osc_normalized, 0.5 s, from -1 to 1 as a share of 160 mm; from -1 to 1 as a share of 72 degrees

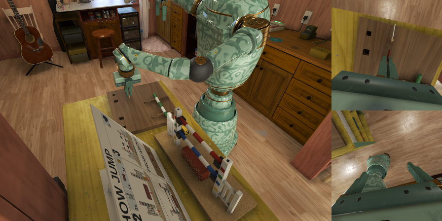R 337 -237 286, 0 0 -100, 0 -100 0, 110. L 617 127 55, 3 -21 -98, -100 -6 -2, 4. Base. Camera 675 860 559, -24 -72 -65, -95 32 -1

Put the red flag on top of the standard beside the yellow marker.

[0.000, 0.000, 0.000, 0.000, 0.000, 0.000, -1.00, -0.011, 0.025, 0.168, 0.000, 0.000, 0.000, 0.99, 0.000, 0.000, 0.000]
